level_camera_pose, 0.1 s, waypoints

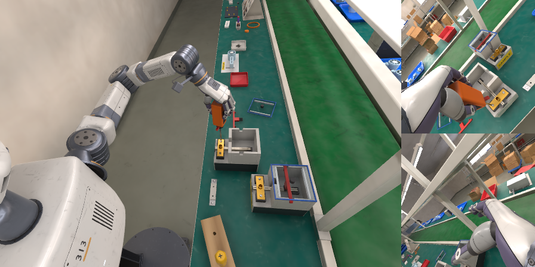R 139 387 -14, 11 16 98, 99 -7 -10, 96, tips 15 -12 123, 21 106 124, 4 106 125, -13 107 122, -28 104 102. L 3 507 511, 0 100 1, -92 0 40, 36, tips 10 -21 124, 21 -71 126, 5 -73 125, -12 -73 121, -28 -69 109. Camera 774, -9 76 64, 99 12 0
R535597246511516598599493490096t500500500i500500500m500500500r500500500l500500500 L501627378500600501408500540036t500500500i500500500m500500500r500500500l500500500

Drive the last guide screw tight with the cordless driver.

L500624375500600501412500548020t508459484i500520494m499511497r501509498l500499500
